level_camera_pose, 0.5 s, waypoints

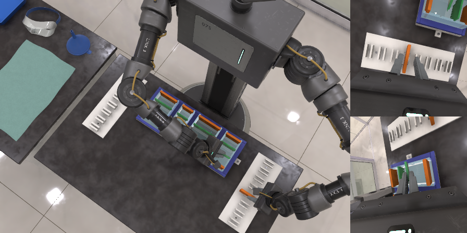R 203 1371 308, 61 79 4, -48 41 -77, 5. L 324 1382 146, -36 90 25, 56 0 83, 30. Base. Camera 1454, 1 95 32, 100 -1 0
R551843327561579504452541423005 L581845287464590525556500583030 B500500500

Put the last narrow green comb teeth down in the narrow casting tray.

R551845327562579504451542423000 L581847286464590525556500583030
